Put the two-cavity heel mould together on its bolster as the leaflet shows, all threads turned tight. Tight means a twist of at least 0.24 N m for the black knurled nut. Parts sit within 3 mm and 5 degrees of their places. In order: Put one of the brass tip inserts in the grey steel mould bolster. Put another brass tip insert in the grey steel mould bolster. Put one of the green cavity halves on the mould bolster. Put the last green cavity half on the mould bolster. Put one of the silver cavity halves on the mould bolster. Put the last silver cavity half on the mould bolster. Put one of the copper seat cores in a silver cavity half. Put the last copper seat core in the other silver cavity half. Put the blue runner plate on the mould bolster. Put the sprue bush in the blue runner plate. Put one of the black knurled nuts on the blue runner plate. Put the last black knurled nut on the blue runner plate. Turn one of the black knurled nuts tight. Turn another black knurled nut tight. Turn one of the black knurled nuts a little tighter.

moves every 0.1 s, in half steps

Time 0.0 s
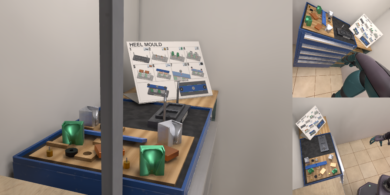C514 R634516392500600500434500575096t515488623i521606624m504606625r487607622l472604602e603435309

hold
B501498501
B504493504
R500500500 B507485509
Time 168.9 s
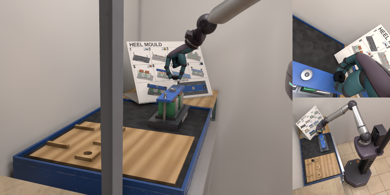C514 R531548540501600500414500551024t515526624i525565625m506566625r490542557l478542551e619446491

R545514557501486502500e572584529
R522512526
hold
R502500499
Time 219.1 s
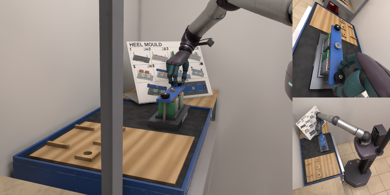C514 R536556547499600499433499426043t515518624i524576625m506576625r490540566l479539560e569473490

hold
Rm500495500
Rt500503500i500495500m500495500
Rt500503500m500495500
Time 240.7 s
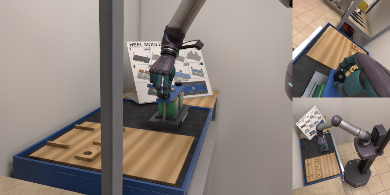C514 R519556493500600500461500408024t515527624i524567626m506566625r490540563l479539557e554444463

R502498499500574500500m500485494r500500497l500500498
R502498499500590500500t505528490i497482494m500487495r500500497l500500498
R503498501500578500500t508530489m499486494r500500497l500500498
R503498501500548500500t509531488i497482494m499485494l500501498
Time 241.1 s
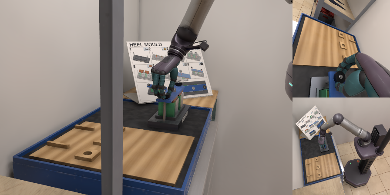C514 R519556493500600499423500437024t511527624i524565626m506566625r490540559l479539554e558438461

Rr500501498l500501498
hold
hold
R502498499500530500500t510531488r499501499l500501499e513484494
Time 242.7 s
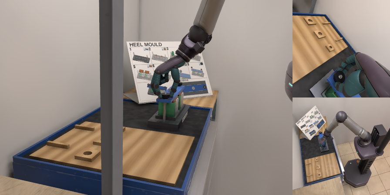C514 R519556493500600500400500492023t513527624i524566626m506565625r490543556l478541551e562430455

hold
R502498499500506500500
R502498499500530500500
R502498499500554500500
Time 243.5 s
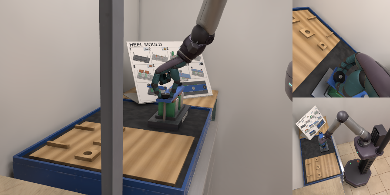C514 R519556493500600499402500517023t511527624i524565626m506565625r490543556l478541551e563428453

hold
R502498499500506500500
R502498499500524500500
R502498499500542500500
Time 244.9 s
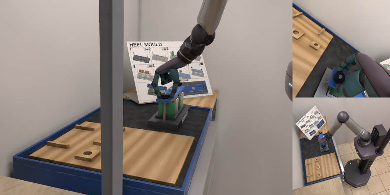C514 R519556493500600499407500537029t509524624i524568626m506568625r490543556l478541551e562426450

Rt504487500i500514499m500514500r500499502l500500503
Rt505489500i500512499m500511500r500498506l500499503
Rt504494500i500507500m500506500r500499504l501498506
Rt502500500i500501500
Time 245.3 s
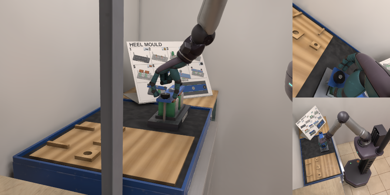C514 R519556493500600499407500537051t514514624i524580625m506579625r490541561l479540556e562426449

Ri500499500r500500502l500500503
R503494498l500500502
R503474498r500500502l500500502
R504450499r500500502
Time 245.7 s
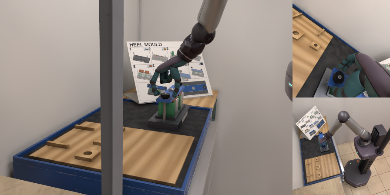C514 R519554493500600499407500537049t514515624i524579625m506579625r490541563l478539559e563426449

R515424497r500500502
R529408493
R556414483502498499500r500499501
R576430474500494500500r500499501
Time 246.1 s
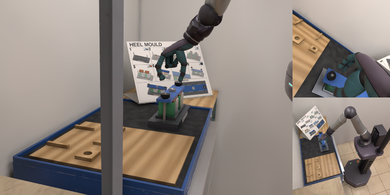C514 R525539491500600500407500536049t514515624i524579625m506579625r490541565l478539559e575416443

R581450473500494500500
R568466477r500500501
R543482486
R522492493499498498500
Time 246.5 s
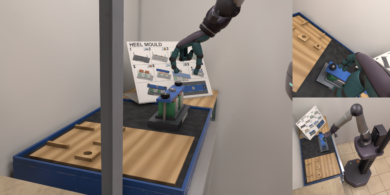C514 R535534488499600500406499534049t514515624i524579625m506579625r490540566l478539559e585410437

hold
hold
hold
hold
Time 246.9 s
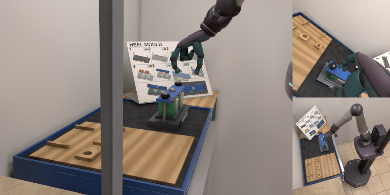C514 R535534488500600500406500534049t514515624i524579625m506579625r490540566l478539559e585410437

hold
hold
hold
hold
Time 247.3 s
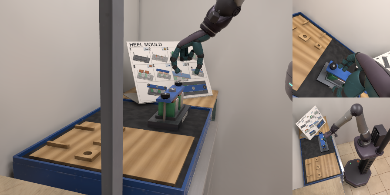C514 R535534488500600500406500534049t514515624i524579625m506579625r490540566l478539559e585410437

hold
hold
hold
hold
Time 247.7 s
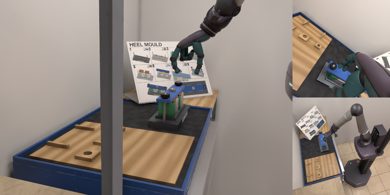C514 R535534488500600500406500534049t514515624i524579625m506579625r490540566l478539559e585410437

done
